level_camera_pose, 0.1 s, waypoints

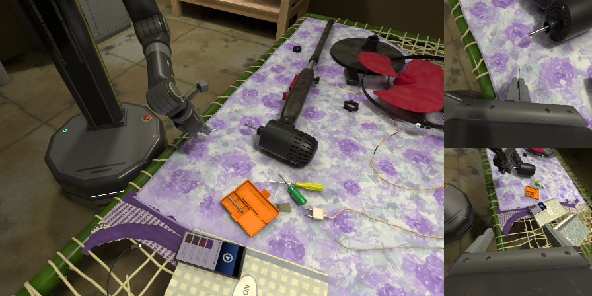R -412 336 193, 68 66 32, 66 -35 -66, 110. L -59 555 560, 43 85 31, 46 9 -88, 3. Camera 624, -2 75 66, 100 2 0
R397584298568566532566465434110 L485639390543585531546509412003

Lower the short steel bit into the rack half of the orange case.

R397584299568566532566465434110 L489639377546587517516511402000
